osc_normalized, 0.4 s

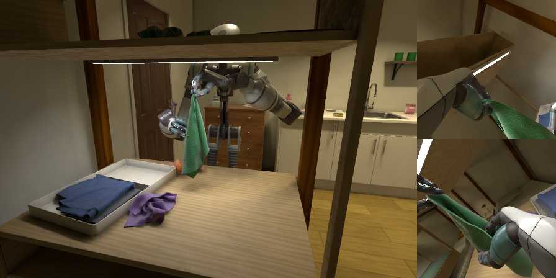R 749 -12 1101, 14 96 -24, 99 -14 0, 45, tips 21 25 153, 30 91 154, 6 91 154. L 801 25 1298, 70 -42 -58, -29 57 -77, 0, tips 21 -44 154, 31 -62 155, 6 -61 153. Base. Camera 1846 365 1383, -93 -25 -27, -25 97 0

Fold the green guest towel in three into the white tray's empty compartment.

[-0.001, 0.008, -0.002, 0.000, 0.000, 0.000, 0.24, 0.000, 0.000, 0.000, 0.000, 0.000, 0.000, 0.000, 0.000, 0.000, 0.000, 0.000, 0.000, 0.000, 0.000, 0.000, 1.00, 0.000, 0.000, 0.000, 0.000, 0.000, 0.000, 0.000, 0.000, 0.000, 0.000, 0.000, 0.000]
